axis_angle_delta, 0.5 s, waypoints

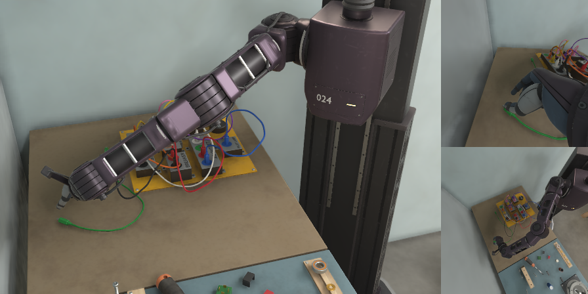R 514 -484 63, 23 -54 -81, -92 -39 0, 9, tips 13 24 104, 13 55 105, 6 36 62, -8 34 55, -18 32 50. Base. Camera 1184 294 829, -73 -41 -55, -48 88 -1

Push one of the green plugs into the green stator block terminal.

position: -0.3 -0.2 0.7; rotation: 0.62 0.40 0.68 2.2; gripper: 1.4; thumb: 0.0 -0.3 0.0; index: 0.0 0.3 0.0; middle: 0.0 0.0 0.0; little: 0.0 0.0 0.0
base: 0.0 0.0 0.0
